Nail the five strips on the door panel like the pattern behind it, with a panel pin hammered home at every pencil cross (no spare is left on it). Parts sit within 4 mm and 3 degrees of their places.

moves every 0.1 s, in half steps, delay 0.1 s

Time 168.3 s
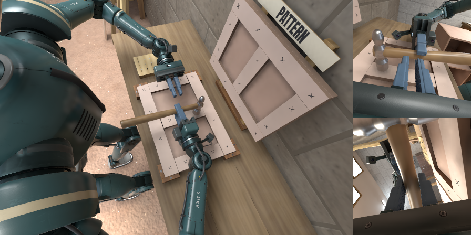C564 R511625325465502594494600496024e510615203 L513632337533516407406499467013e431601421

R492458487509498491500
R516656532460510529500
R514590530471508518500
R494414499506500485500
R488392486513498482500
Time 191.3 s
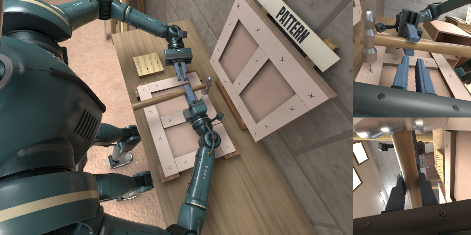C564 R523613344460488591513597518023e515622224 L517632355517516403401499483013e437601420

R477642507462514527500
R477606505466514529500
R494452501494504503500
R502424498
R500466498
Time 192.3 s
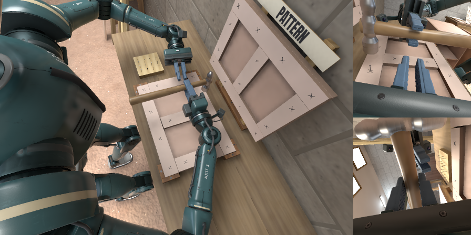C564 R520622345468500595500600500023e516619221 L517632355517516403401499483013e437601420

R514408488541482467500e499508520
R504550503500498500500e486522512
R488690516459516535500e475534503
R494556503490504511500e490516497
R510350485539486469500 Le502494502
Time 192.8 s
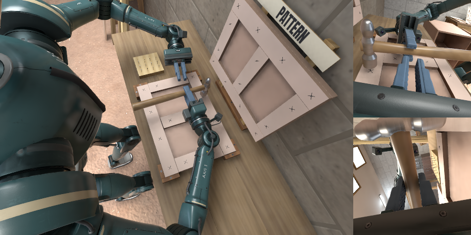C564 R521629345466496594502600505024e514624223 L517632355517516403401499483013e437601420

R503462494505496491500
R486650512460512527500
R496550501489504509500
R510352485538488471500
R503460494509496491500
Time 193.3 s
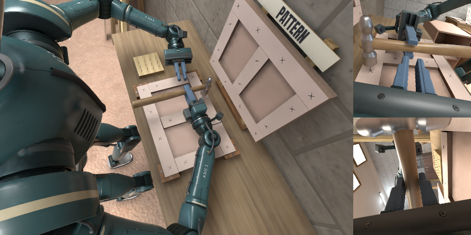C564 R522617344462491592509599514023e515622223 L517632355517516403401499483013e437600420

R486650512462512527500
R495548503491504509500
R510352485538488471500
R503462494509496491500
R486650512462512527500
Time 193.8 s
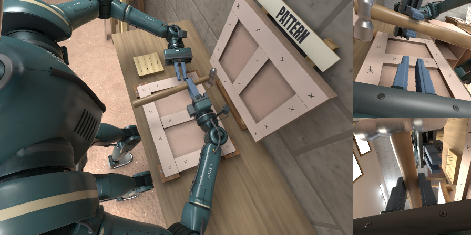C564 R522619344462492592509599511023e515622224 L517631355517516403401499483013e437600420

R495550503491504509500e494506497
R510352485538488471500
R503462496509496491500
R486650512462512527500
R495546503491504509500
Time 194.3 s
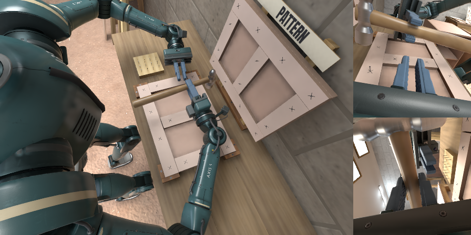C564 R521633346466500594500600500023e513624224 L517632355517516403401499483013e437600420

R510350485541488469500
R503454494512496490500
R486650514460514529500
R490600513
R500426502498502502500
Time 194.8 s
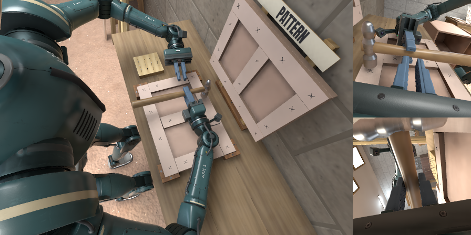C564 R520634346468502595498600497023e514624223 L517632355517516403401499483013e437600420

R503410496507498495500
hold
hold
R500498500
R496486497505498495500
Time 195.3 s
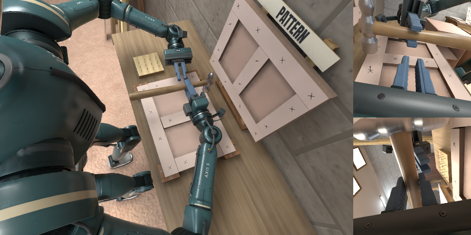C564 R521622346467500594500600500023e517619222 L517632355517516403401499483013e437600420

R484436484519488482500
R477414475525482479500e505488493
R499556508490494511500
R519692539456510538500
R503548508491502509500
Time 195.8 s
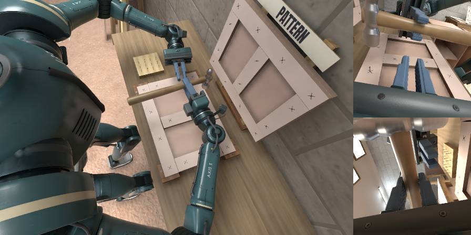C564 R520632347463503593494600495023e516621225 L517632355517516403401499483013e437600420

R482352467535490467500
R493460489505498491500
R514658532461512531500
R505550511491504509500
R482348469539490469500
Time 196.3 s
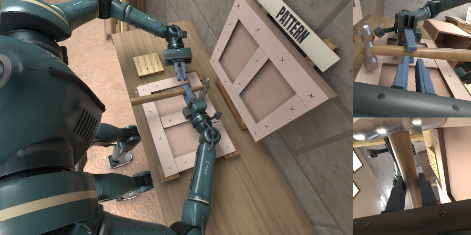C564 R520629347463501593497600498024e515622224 L517632356517516403401499483013e437600420

R493462489505498493500
R516656531462510529500e500514532
R507552511491502509500
R482348469539488469500
R493462489505498491500
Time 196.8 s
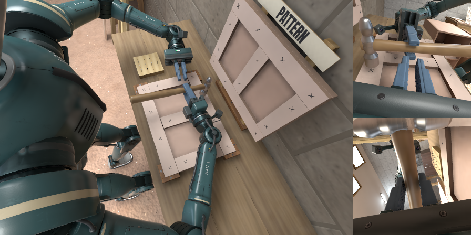C564 R518617344460495592505600507023e517619222 L517632355517516403401499483013e437600420

R516654531464510529500
R505550511492502511500
R482352469537490469500
R493460489505498491500
R514654530462510529500
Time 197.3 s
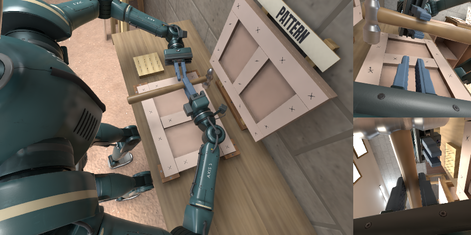C564 R518619344461497592504600505023e517619222 L516631355517516403401500483013e437600420

R505550509491502509500
R482354469536490471500
R493460489509498491500e506488489
R514658530461510531500
R507552511491502509500
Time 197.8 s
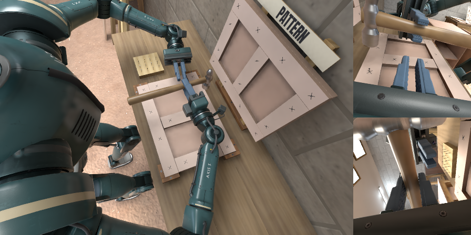C564 R520635348463504593494600493024e516621225 L517632355517516403401499483013e437600420

R484348469539490469500
R493460489507498491500
R514652530462510529500
R505550511491502509500
R482348469539490469500
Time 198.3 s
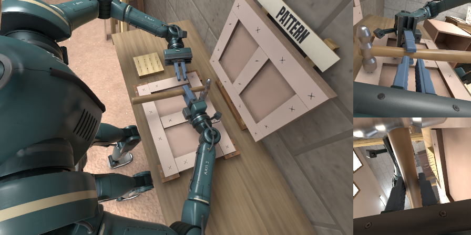C564 R519624346462498592500600502023e516622225 L517632356517516403401499483013e437600420

R494456487509498491500
R516652531461512531500
R516598531468510528500
R499424504500502500500
R493400491507498493500
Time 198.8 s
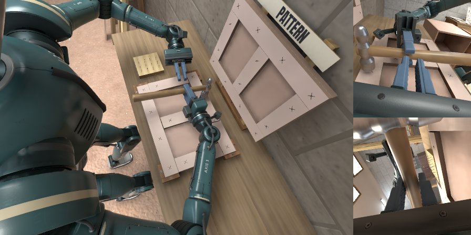C564 R520626348465505594493599492023e518618224 L517632355517516403401499483013e437600420

R497454495505498493500
Re502496500
hold
hold
R489448478520490489500
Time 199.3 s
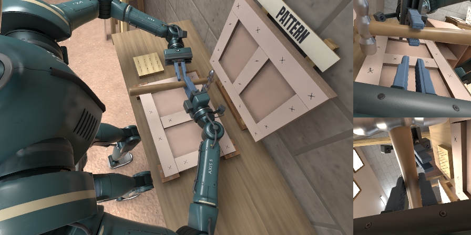C564 R520621347464504593496600494023e520615223 L517632355517516403401499483013e437600420

R483426465533482482500
R500562502493498507500
R516692543453514534500
R503550510491504509500
R485356466538488471500
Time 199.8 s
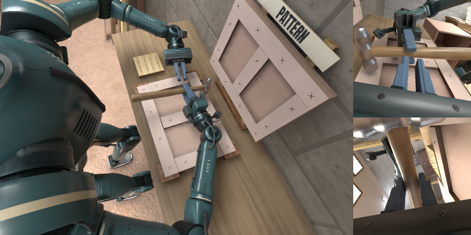C564 R520630347462503592492599493024e517620225 L517632356517516403401499483013e437600420

R496462487507498493500
R511646534462512525500
R502548512491502509500e499506510
R487352466538488471500e506476469
R496462487505498493500e508484489
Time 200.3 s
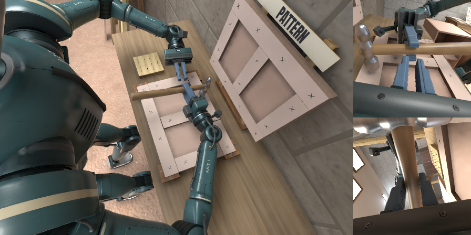C564 R518615344458496591501600504023e518617223 L517631355517516403401499483013e437600420

R512650532460512525500e499516534
R505546511491502509500e495514509
R487350466538488471500e502482468
R494460487507498493500e506486487
R512648532462514525500
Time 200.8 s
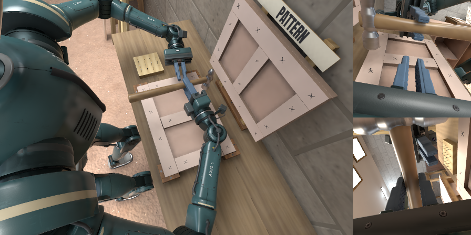C564 R519620344459500591499600499023e518617223 L516631355517516403401500483013e437600420

R505548511491502509500
R485356466538488473500
R493462489507498493500
R511646534462512523500
R505548511493502509500
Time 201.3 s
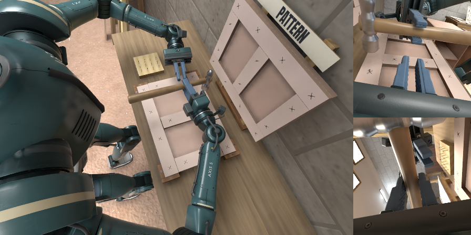C564 R520635348462507592490599488024e518619226 L517632355517516403401499483013e437600420

R487352464540488473500
R496462487507498493500
R511650534460512525500
R502548512491502507500e499506510
R485356466538488473500e504480470
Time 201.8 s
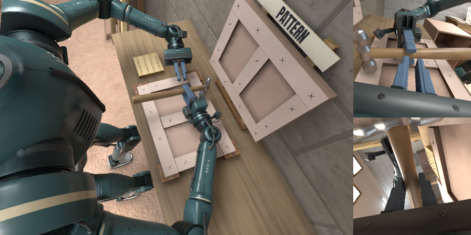C564 R520631347461504592492599493024e517620225 L517632356517516403401499483013e437600420

R496464487507498495500e503490490
R513652534462512527500e499518536
R504548513492502511500
R485356466538488473500
R494460487507498491500
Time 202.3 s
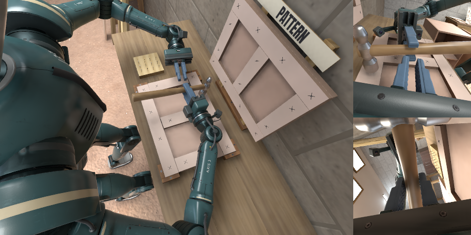C564 R519619344459497591497600502023e518618222 L517632355517516403401499483013e437600420

R513652536460514525500
R509596534469512520500
R496416501502502486500
R490396486508498485500
R495454495
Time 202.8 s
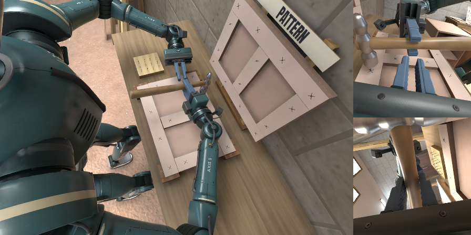C564 R519621347464507593496599490023e521612223 L517631355517516403401499483013e437600420

R500498500
hold
R499490496506498497500
R498452473524492489500
R498438459532488488500
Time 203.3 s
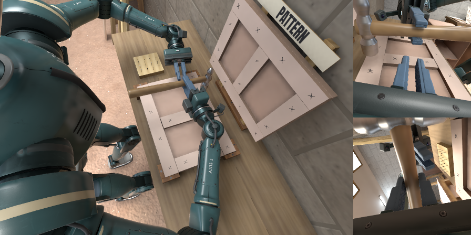C564 R519617345461501592498600498023e519615222 L517632355517516403401499483013e437600420

R510572497492502511500
R519696539453516532500
R503550510489504509500
R485354466538488473500e502480468
R495462489507498493500e506486489
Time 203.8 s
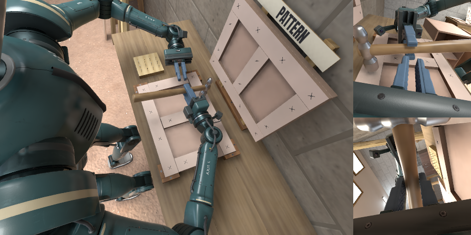C564 R519619343460498592497600501023e518617221 L517632355517516403401499483013e437600420

R511648534460512523500e503510537
R505550511491502509500e499508510
R487352464540488475500e499486467
R494462487507498495500e502492488
R511648536460512523500
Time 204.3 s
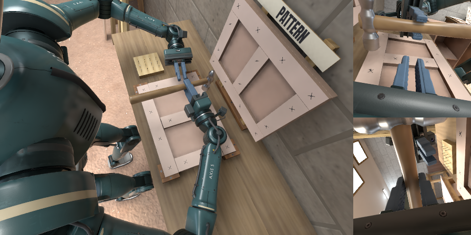C564 R519620343461500592497600498023e518616221 L517631355517516403401500483013e437600420

R504546513491502509500
R485352464540488473500
R494464487507498493500
R511650534460512523500
R504550513489502507500
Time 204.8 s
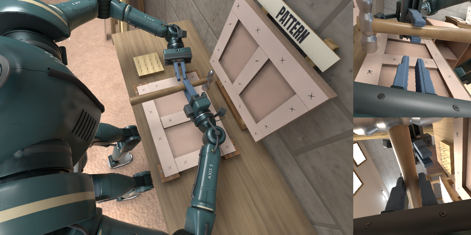C564 R521633346464507593489599488023e517619224 L517632355517516403401499483013e437600420

R487356466538488475500
R496462487507498495500
R511648534462512523500
R504548513491502509500
R485354466540488473500e503480466
